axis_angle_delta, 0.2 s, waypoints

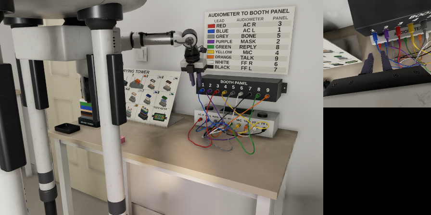R 774 -95 228, 37 0 -93, 0 -100 0, 22. Base. Camera -361 -603 438, 82 51 -26, 52 -85 -1

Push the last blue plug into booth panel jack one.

position: -4.7 0.0 1.3; rotation: -0.14 0.99 -0.05 0.3
base: 0.0 0.0 0.0
